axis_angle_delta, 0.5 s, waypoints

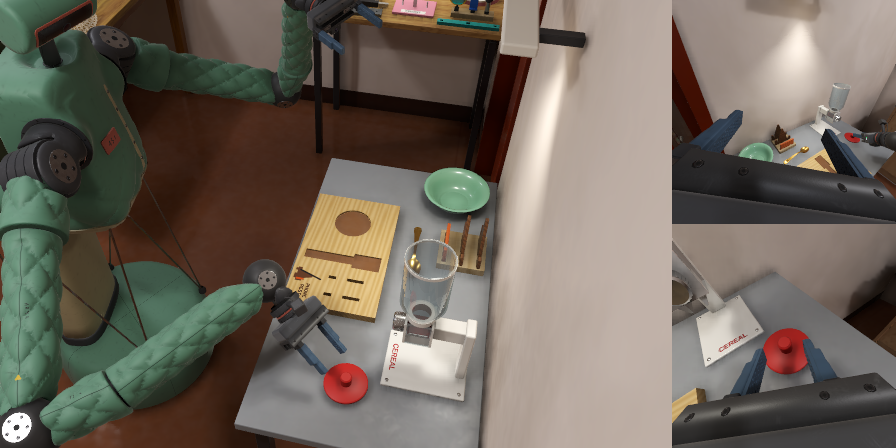R 726 -552 870, 67 -48 -57, -58 -81 0, 52. L 762 73 1246, 71 -68 -17, -71 -68 -20, 110. Base. Camera 759 -1217 1958, -3 69 -72, 100 4 0

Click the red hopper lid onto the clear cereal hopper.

right position: 0.4 -0.2 -0.7; rotation: 0.22 0.63 0.74 0.1
left position: -0.1 0.0 0.0
base: 0.0 0.0 0.0
